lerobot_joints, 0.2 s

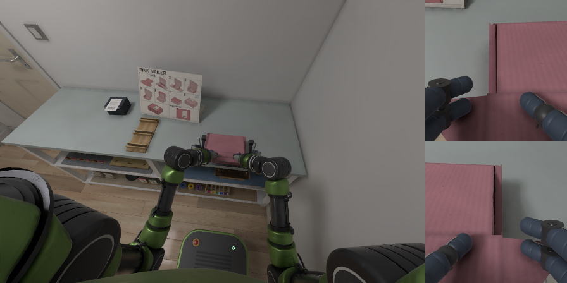R joints -10 -10 134 32 -82 86, 503 -105 946, 68 -2 -73, 8 -99 10, 45, tips 0 -31 146, 12 31 147, -12 30 147. L joints -13 -9 134 30 -82 87, 503 95 946, 68 3 -73, -8 -99 -11, 44, tips 0 31 146, 12 -30 146, -12 -31 146. Torso joints 590. Base. Head 7 54. Camera 104 9 1586, 58 7 -81, 12 -99 0
{"right_j1.pos": -10.4, "right_j2.pos": -9.6, "right_j3.pos": 133.6, "right_j4.pos": 32.0, "right_j5.pos": -82.4, "right_j6.pos": 85.7, "right_grip.pos": 35, "right_thumb_x.pos": 0.0, "right_thumb_y.pos": -31.4, "right_thumb_z.pos": 145.8, "right_index_x.pos": 11.5, "right_index_y.pos": 30.6, "right_index_z.pos": 146.8, "right_middle_x.pos": -11.5, "right_middle_y.pos": 30.1, "right_middle_z.pos": 146.5, "left_j1.pos": -12.7, "left_j2.pos": -9.4, "left_j3.pos": 133.6, "left_j4.pos": 30.2, "left_j5.pos": -81.6, "left_j6.pos": 87.5, "left_grip.pos": 35, "left_thumb_x.pos": 0.0, "left_thumb_y.pos": 31.2, "left_thumb_z.pos": 145.6, "left_index_x.pos": 11.5, "left_index_y.pos": -30.0, "left_index_z.pos": 146.2, "left_middle_x.pos": -11.5, "left_middle_y.pos": -30.7, "left_middle_z.pos": 146.4, "t1.pos": 590.2, "forward.pos": 0.0, "left.pos": 0.0, "turn_left.pos": 0.0, "pan.pos": 6.9, "tilt.pos": 54.3}

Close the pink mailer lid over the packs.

{"right_j1.pos": -11.4, "right_j2.pos": -18.4, "right_j3.pos": 130.8, "right_j4.pos": 33.4, "right_j5.pos": -66.7, "right_j6.pos": 75.7, "right_grip.pos": 35, "right_thumb_x.pos": 0.0, "right_thumb_y.pos": -31.6, "right_thumb_z.pos": 145.8, "right_index_x.pos": 11.5, "right_index_y.pos": 30.7, "right_index_z.pos": 146.7, "right_middle_x.pos": -11.5, "right_middle_y.pos": 29.6, "right_middle_z.pos": 146.6, "left_j1.pos": -13.8, "left_j2.pos": -18.3, "left_j3.pos": 130.7, "left_j4.pos": 31.5, "left_j5.pos": -65.2, "left_j6.pos": 78.0, "left_grip.pos": 35, "left_thumb_x.pos": 0.0, "left_thumb_y.pos": 32.0, "left_thumb_z.pos": 145.5, "left_index_x.pos": 11.5, "left_index_y.pos": -30.3, "left_index_z.pos": 146.2, "left_middle_x.pos": -11.5, "left_middle_y.pos": -29.9, "left_middle_z.pos": 146.5, "t1.pos": 590.1, "forward.pos": 0.0, "left.pos": 0.0, "turn_left.pos": 0.0, "pan.pos": 6.8, "tilt.pos": 54.3}
